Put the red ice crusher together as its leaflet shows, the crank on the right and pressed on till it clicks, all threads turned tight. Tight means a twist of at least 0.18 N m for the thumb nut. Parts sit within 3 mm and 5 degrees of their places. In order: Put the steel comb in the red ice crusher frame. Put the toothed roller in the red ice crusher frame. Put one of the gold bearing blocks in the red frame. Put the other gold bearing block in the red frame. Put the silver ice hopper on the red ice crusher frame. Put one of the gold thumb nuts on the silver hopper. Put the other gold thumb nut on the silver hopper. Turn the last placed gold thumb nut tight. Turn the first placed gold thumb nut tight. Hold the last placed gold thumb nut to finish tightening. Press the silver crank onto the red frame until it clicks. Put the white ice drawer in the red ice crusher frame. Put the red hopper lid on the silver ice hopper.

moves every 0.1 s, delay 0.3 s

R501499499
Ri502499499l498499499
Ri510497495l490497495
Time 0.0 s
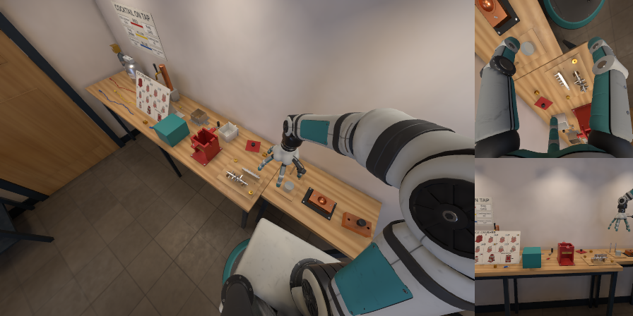C556 R549652340500600500413500549158t500410647i585472647m553573647r447573647l415472647e556530257

Ri519494489l481494489
Ri518494489l482494489
Ri516495489l484495489
Ri512496491l488496491
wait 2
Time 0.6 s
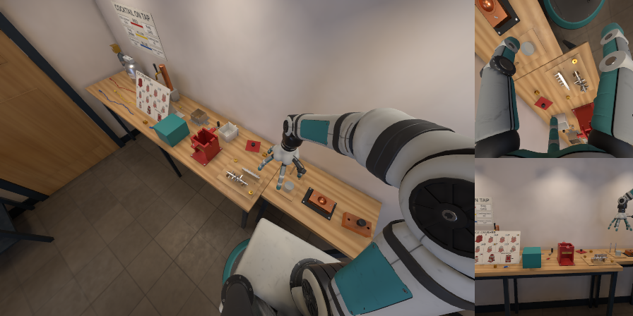C556 R549652340500600500413500550158t500410647i607465634m553573647r447573647l393465634e556530257

R500500499
R499502500500498500500t500504500m498497500r502497500
R497504501500495500500t500507500m496494500r504494500
R495508504500491501500t500510500m494492500r506492500
R492512507499487501500t500510500m494492500r506492500
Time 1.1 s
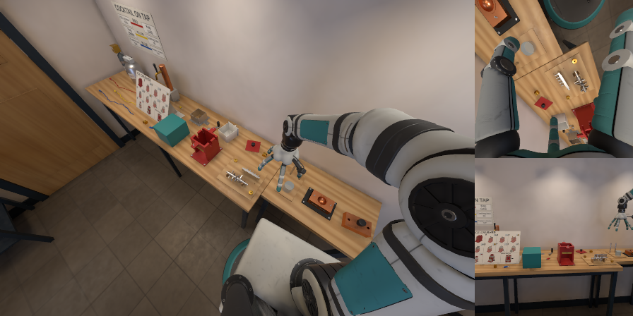C556 R549653340500600500413500549158t500411647i613463629m552572647r448572647l387463629e556531258

R490516509499483501500t500509500m494492500r506492500
R489519510499481501500t500507500m494492500r506492500
R489520510500481502500t500505500m494491500r506491500
R488520510500481502500t500505500m494491500r506491500
R488519511499480502500t500506500m494491500r506491500
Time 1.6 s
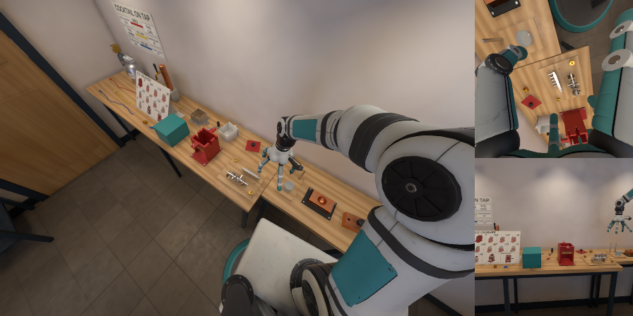C556 R544660345499600498403499525131t500426647i613463629m543559647r457559647l387463629e554534267

R488519511499480502500t500507500m493491500r507491500
R488519510500480502500t500508500m493491500r507491500
R488519510500481502500t500508500m493491500r507491500
R489519510500481502500t500508500m493491500r507491500
R489519511500481502500t500508500m493491500r507491500
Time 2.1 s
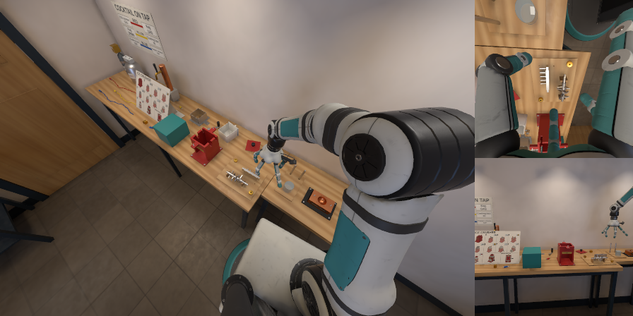C556 R537672351497600495401496484099t500437647i613463629m532544647r468544647l387463629e551540279

R488519511500480502500t500509500m493490500r507490500
R488519510500480503500t500510500m493490500r507490500
R488519510501481503500t500510500m493490500r507490500
R488519510501481503500t500511500m493490500r507490500
R488519511500481503500t500511499m493490499r507490499
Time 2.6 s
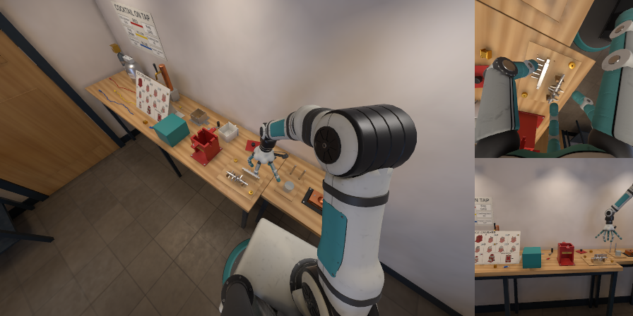C556 R531682357495600493412492453070t500449647i613463629m523532647r477532647l387463629e547548290

R488519510500481502500t500511499m496495499r504495499
R490517509501483502500t500511500m497496500r503496500
R491514507501485502500t500511500m499498500r501498500
R494510505500489502500t500503500
R496506503500493502500t500508496i499501501m494492496r506492496l501501501
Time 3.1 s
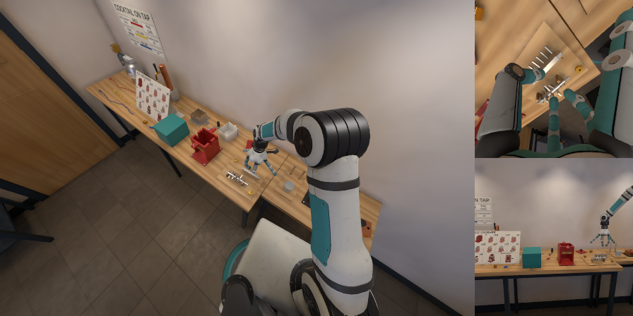C556 R524693363494599491434489426041t500467646i613463629m515521647r485521647l387463629e544557299

Rt500501500i500500499m499500500r501500500l500500499
Rt500503501i500500499l500500499
hold
Rt500503499i500500501m499498499r501498499l500500501
Rt500501500m501501500r499500500
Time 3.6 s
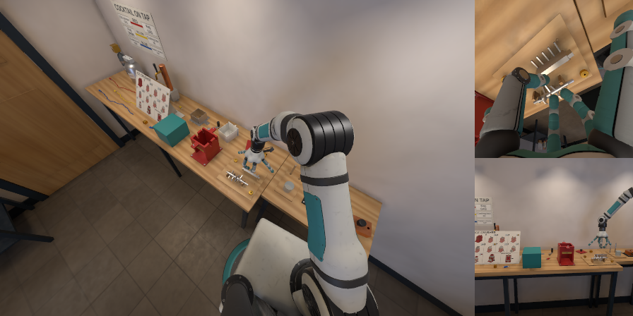C556 R522696365493599490443487419030t500474646i612464630m513518646r487518646l388464630e543561301

Ri500500501l500500501
hold
R501498498
hold
hold
Rr500501500
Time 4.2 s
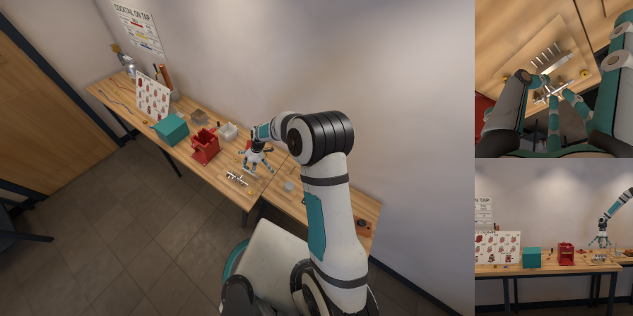C556 R522696365493599490443487419032t500476646i612464630m514520646r486519646l388464630e543561301

hold
R500503499
R500512499
R500524499500499499500
R500535499
R499536500
R500528500501500500500
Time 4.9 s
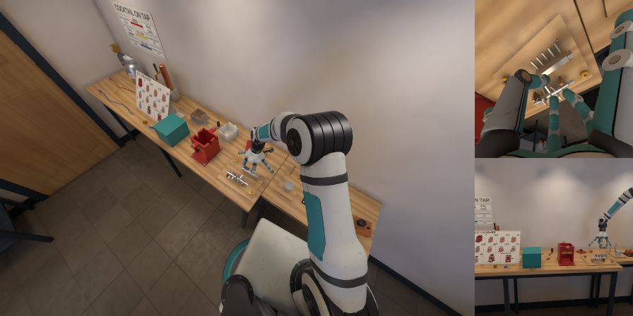C556 R522700365493599490443488419032t500476646i612464630m514520646r486519646l388464630e542564304

R501518499
R501509498
R500504499
hold
hold
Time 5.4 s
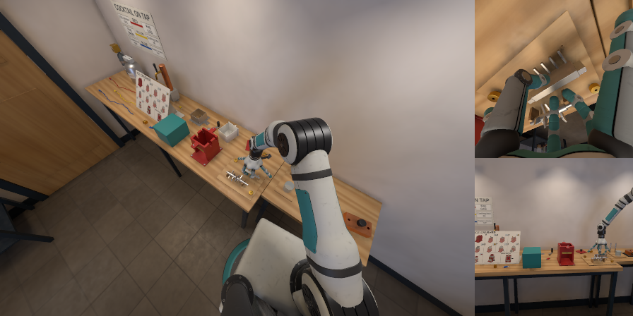C556 R522715365494599490444488418032t500476646i612464630m514520646r486520646l388464630e541573309

hold
Rt500503500m498497500r501497500
Rt500505500m497496500r502496500
Rr503496500
Rt500505500m497496500r503496500
Rt500505500m497496500r503496500
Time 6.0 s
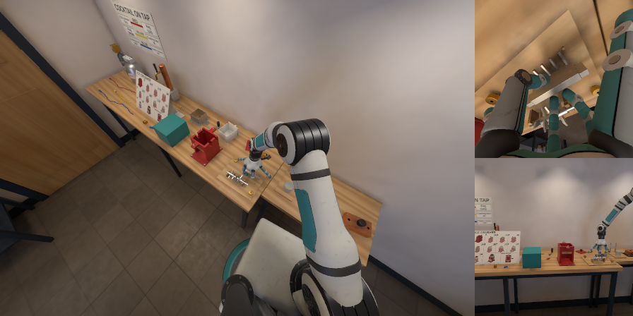C556 R522716365494599490444488418030t500477646i612464630m513519647r487518646l388464630e541573309

Rt500505500m497496500r503496500
Rt500505500m497495500r503496500
Rt500503500m497495500r503496500
Rt500506497m497495497r504495497
Rt500520487i497501503m489485488r511484488l503501503
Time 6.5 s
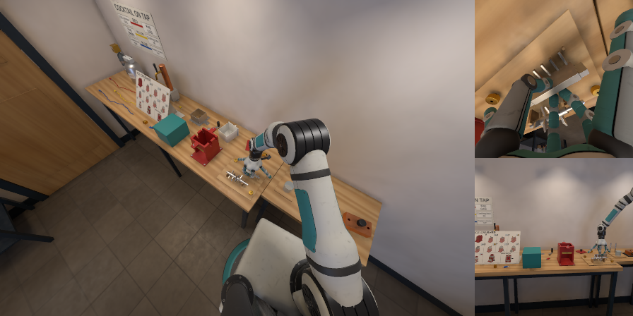C556 R522716365494599490444488418016t500485647i612464630m509513647r491513647l388464630e541573309

Rt500530476i494502505m484477479r516477479l506502505
Rt500529477i494502505m486478481r514478481l506502505
Ri494502505m486478482r514478482l506502505
Rt500530477i494502505m486476480r514476480l506502505
R500496498t500530476i494502505m485475479r514475479l506502505
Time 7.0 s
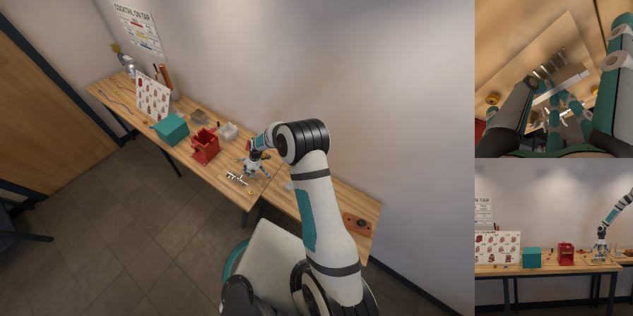C556 R522716365494599490444488418009t500488646i607465634m506511646r494511646l393465634e541573309

R500493498i494502504l506502504
R501487499
R501480500
R501469500i496501502m486475479l504501502
R500459499i495502503l505502503
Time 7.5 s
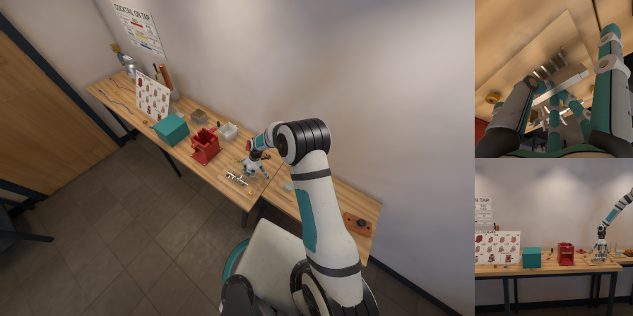C556 R522714365494599490444488418009t500488646i599468640m506511646r494511646l401468640e541572308

R500451498
R500445499i495501502m487475479r513475479l505501502
R501441499
R501439499i497501501l503501501
R500443499t500531475i498501501m487474479r513474479l502501501
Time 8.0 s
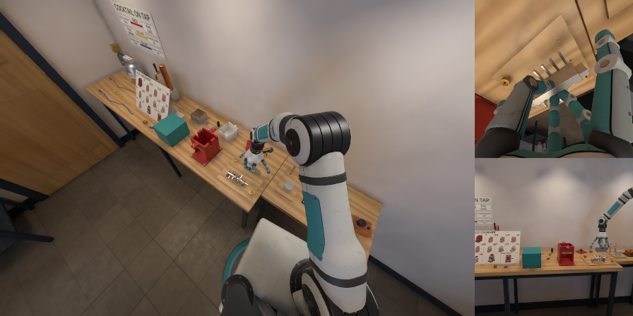C556 R522689365494599491444489418009t500487646i592470644m506511646r494511646l408470644e543559299

R500450499
R500460499
R501472499
R501483499
hold
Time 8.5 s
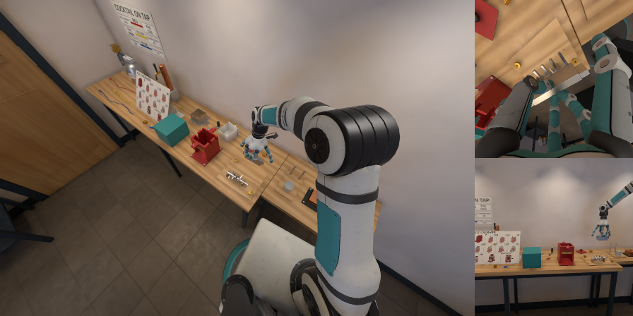C556 R522665365494599491444489418009t500487646i590471645m506511646r494511646l410471645e546547288

hold
hold
Rm488474479r512474479
hold
B496504500
B490511500
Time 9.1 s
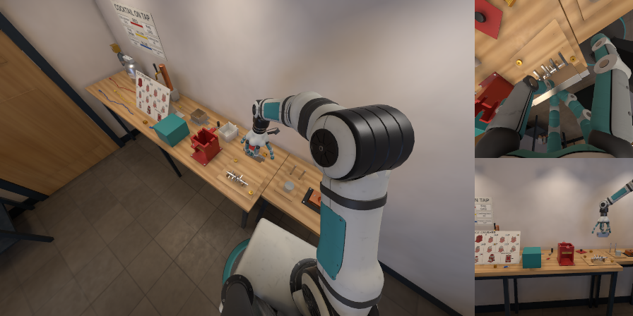C556 R522662365494599490444488418009t500487646i590471645m506511646r494511646l410471645e546546286

B483518500
Rm489473479r511473479 B476525500
B471530500
B469533501
B468533501
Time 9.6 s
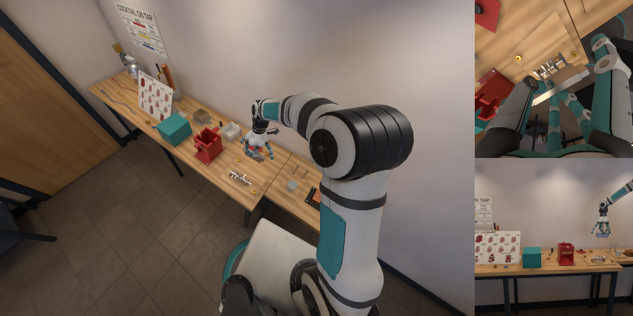C556 R522662365494599490444488418009t500487646i590471645m506511646r493511646l411471645e547546287

B469532500
B472530500
B476526500
B481520500
Rm490473480r510473480 B488512500
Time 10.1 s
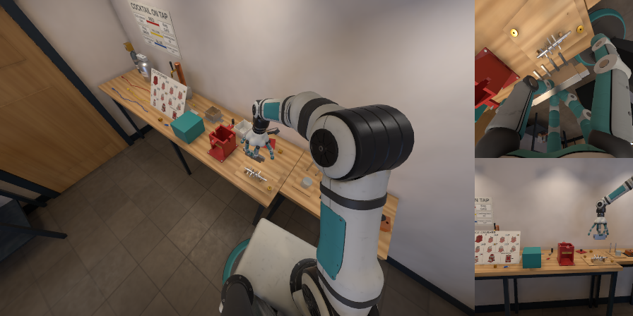C556 R523662365494599490444488418009t500487646i590471645m506511646r493510646l410471645e546546287

hold
B500503500
B501505500
B501510499
B501514499
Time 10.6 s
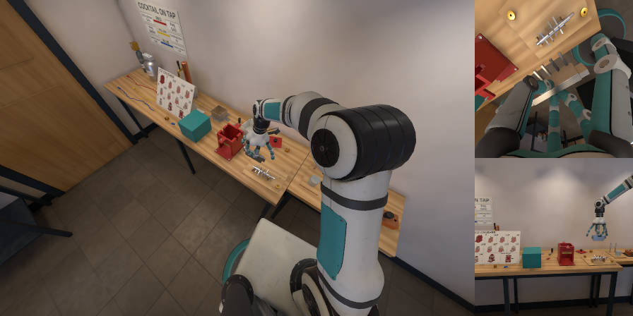C556 R523662365493599490444488418009t500487646i590471645m506510646r493510646l411471645e546546286

B501519499
B501522498
B502526497
B502530497
Rm491473480r509473480 B502533497
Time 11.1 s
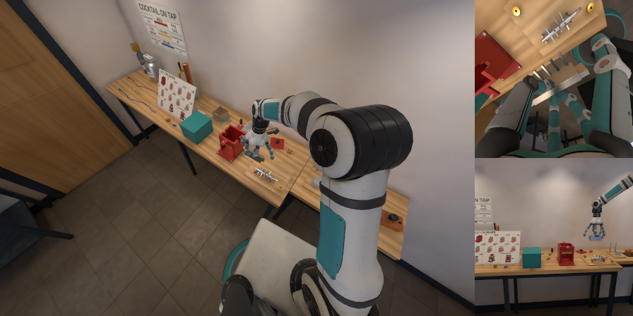C556 R522662365494599490444488418009t500487646i590471645m506510646r493510646l410471645e546546287

B502536497
B503540497
B503544496
B503546496
B503549496
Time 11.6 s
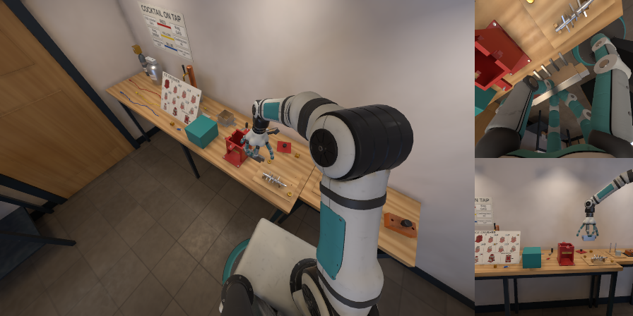C556 R522662366494599490444488418009t500487646i590471645m506510646r493510646l411471645e547546285

B504552496
B504554495
Rm492473480r508473480 B504556495
B504559495
R500497498 B504561494
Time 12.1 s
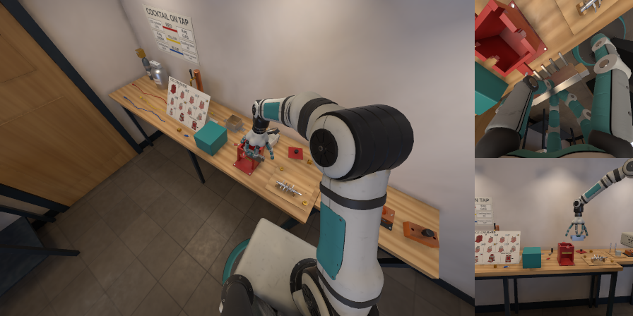C556 R522662365494599490444488418009t500487646i590471645m506510646r493510646l411471645e546546287

B504562494
B505563495
B505564495
Rt500532474 B505565494
B504566494
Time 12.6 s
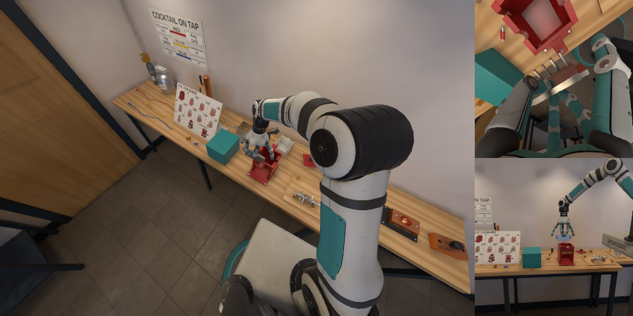C556 R522662365494599490444488418009t500487646i590471645m506510645r493510645l411471645e549546285

B504566494
Rm492473481r507473481 B505566494
B505566494
B505566494
B504566494
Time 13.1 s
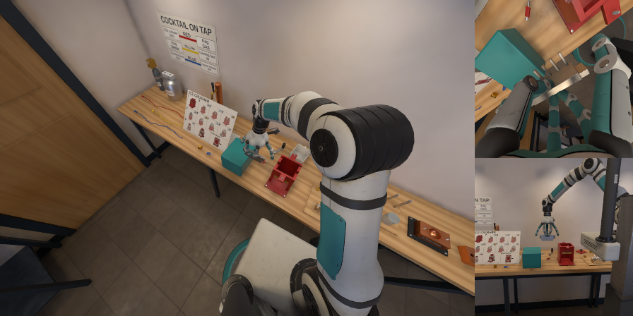C556 R522662365494599490444488418009t500487646i590471645m506510646r493510645l411471645e549546284

B504565495
B504563495
B505561494
Rm493473481 B505560494
B504559495
